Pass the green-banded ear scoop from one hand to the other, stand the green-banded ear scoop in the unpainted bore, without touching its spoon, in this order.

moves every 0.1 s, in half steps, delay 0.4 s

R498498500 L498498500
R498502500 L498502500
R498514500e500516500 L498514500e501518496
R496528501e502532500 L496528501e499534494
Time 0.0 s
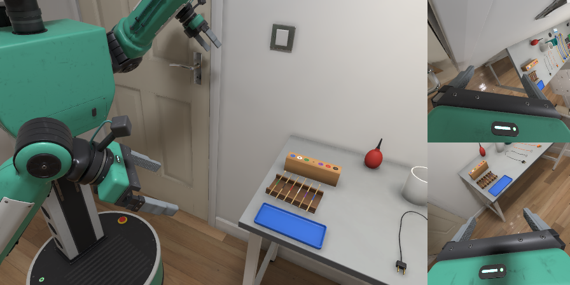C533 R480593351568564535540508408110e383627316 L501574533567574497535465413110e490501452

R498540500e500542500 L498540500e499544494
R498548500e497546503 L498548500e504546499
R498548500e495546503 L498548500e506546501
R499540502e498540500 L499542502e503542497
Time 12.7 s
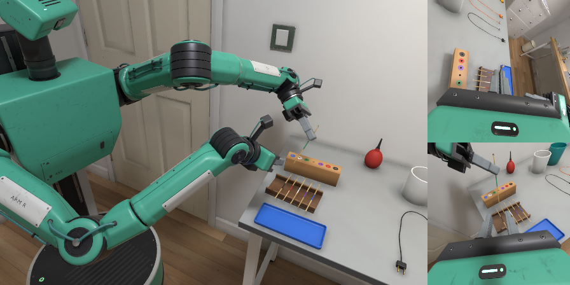C533 R549621414568553551560500420030e435629350 L580614434538555426443451434001e487555422

L519488518513510470500
L516490517512510474500
L513500511511508479500
L508514508508506482500
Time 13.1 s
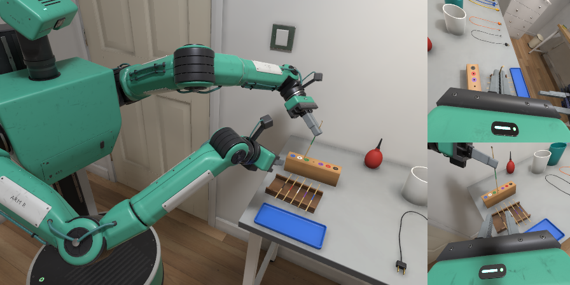C533 R549621414568552551560500420030e435629350 L585612438544553428428474436001e489557423

L503522505504504489500
L500520502501502496500
L498512500
L496506501
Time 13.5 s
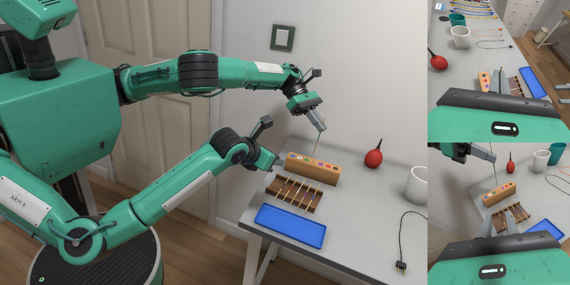C533 R549621414568552551560500420030e435629350 L590611441549551429420495441001e491560424

hold
hold
hold
L498500499
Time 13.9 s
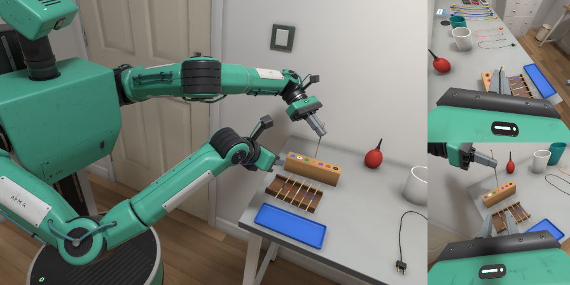C533 R549621414568552551560500420030e435629350 L590615442550550429418501442001e493564423

L498504499
L498508500
L499508502
L497508503
L496508501
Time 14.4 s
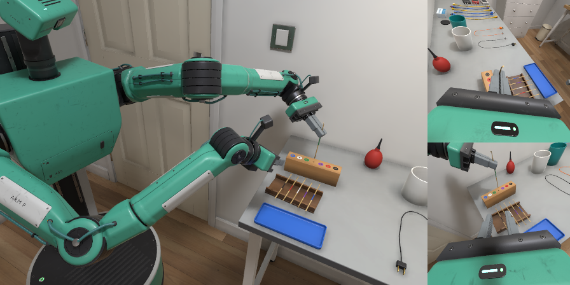C533 R549621414568552551560500420030e435629350 L590616442550550429418500442001e493564423

L498508499
L498508499e503502503
L496508501
L496506501
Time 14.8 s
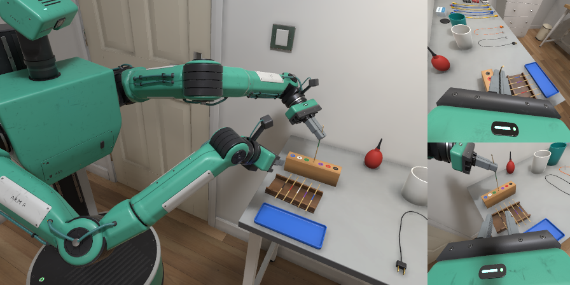C533 R549621414568552551560500420030e435629350 L591618442550550429418500442001e494565424

L498508499500500502500
L498508499
L498508500
L496508501
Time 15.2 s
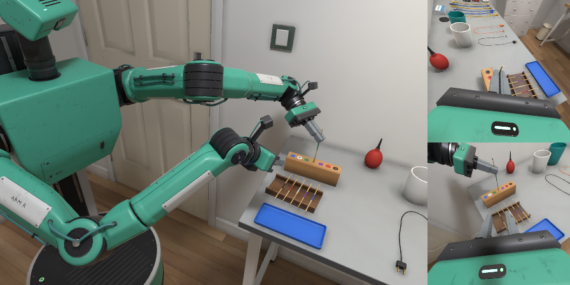C533 R549621414568552551560500420030e435629350 L591621442550550429418500442001e494566424

L496510499
L498508499
L498508500
L498508500
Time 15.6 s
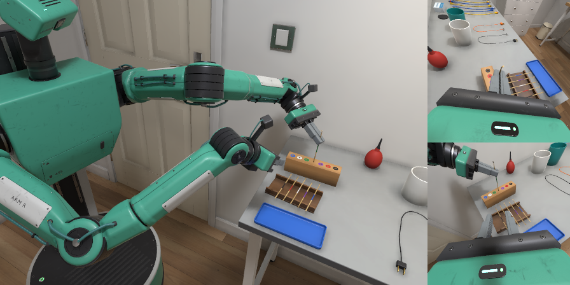C533 R549621414568552551560500420030e435629350 L591623442550550429418500442001e495567424

L496508499
L496508499
L498508500
L498508500
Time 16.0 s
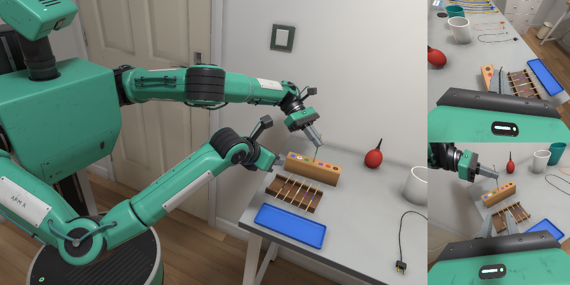C533 R549621414568552551560500420030e435629350 L591626442550550429418500442001e495569424

L496508501
L496508499
L498508499
L498508500
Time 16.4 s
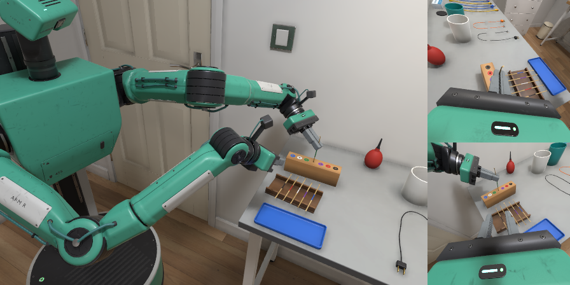C533 R549621414568552551560500420030e435629350 L591628442550550429418500442001e496570424

L498508500
L498508499
L496506499
L498496499
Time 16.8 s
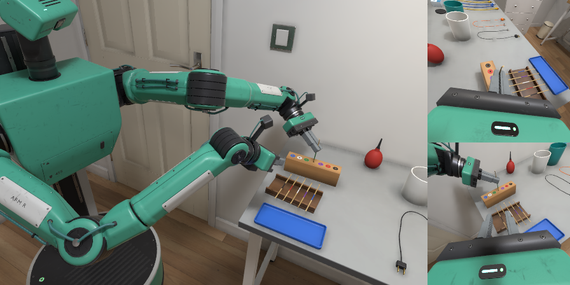C533 R549621414568552551560500420030e435629350 L590631442550550429418500442001e496572424

hold
hold
L496496501
hold
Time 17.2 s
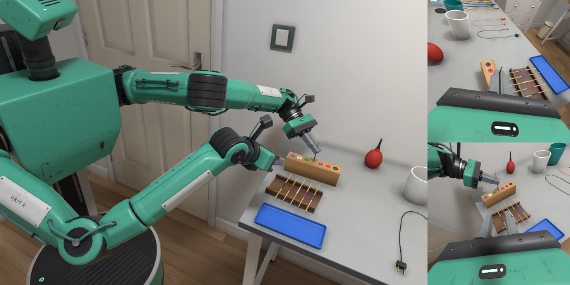C533 R549621414568552551560500420030e435629350 L590632442550550429418500442001e497573424

hold
L498498500500500498518
hold
hold
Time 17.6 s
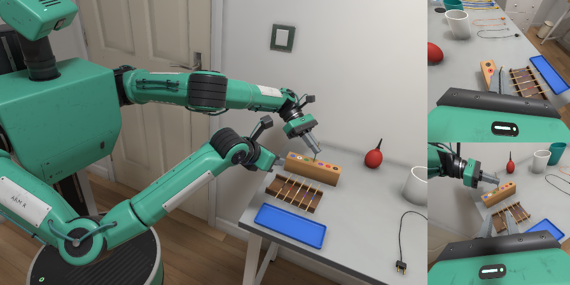C533 R549621414568552551560500420030e435629350 L591632442550550429418500442001e497572424

L496496499
L493492504500500500520
L485484516
L476474530500500500521
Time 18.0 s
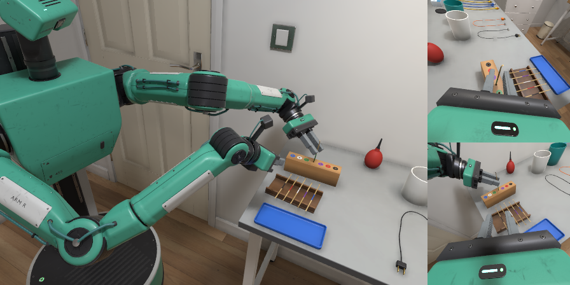C533 R549621414568552551560500420030e435629350 L591632442550550429418500442019e497573424

L467460543
L464452548
L465452543
L472456537
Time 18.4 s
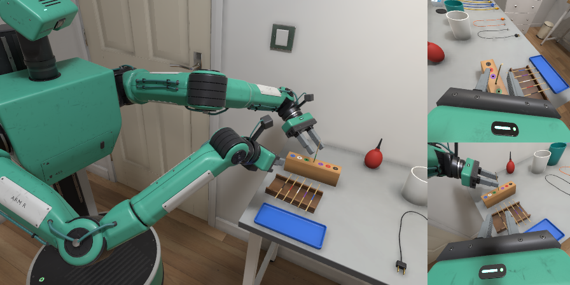C533 R549621414568552551560500420030e435629350 L589631444550550429418500442039e496572424

L478466528
L484476518
hold
hold
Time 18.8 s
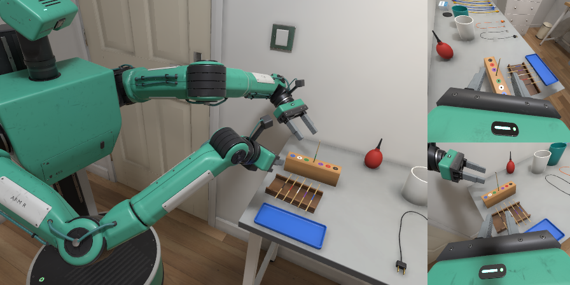C533 R549621414568552551560500420030e435629350 L582622454550550429419500442060e496566426

hold
hold
hold
hold
